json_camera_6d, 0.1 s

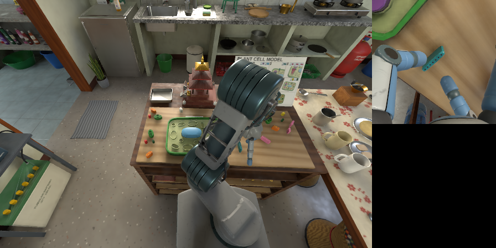R 285 85 760, 1 60 80, 100 0 -1, 37, tips 0 -28 157, 124 0 138, 0 28 157, -124 0 138. Base. Camera 742, 0 -60 -80
{"arm": {"position": [0.285, 0.085, 0.760], "rotation": [0.002, -0.800, 0.599, 1.000, -0.001, -0.005], "gripper": 0.037, "thumb": [0.000, -0.028, 0.157], "index": [0.124, 0.000, 0.138], "middle": [0.000, 0.028, 0.157], "ring": [-0.124, 0.000, 0.138]}, "base": [0.000, 0.000, 0.000]}

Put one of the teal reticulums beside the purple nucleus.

{"arm": {"position": [0.284, 0.093, 0.767], "rotation": [0.002, -0.800, 0.600, 1.000, -0.001, -0.005], "gripper": 0.028, "thumb": [0.000, -0.023, 0.157], "index": [0.124, 0.000, 0.139], "middle": [0.000, 0.023, 0.157], "ring": [-0.124, 0.000, 0.138]}, "base": [0.000, 0.000, 0.000]}
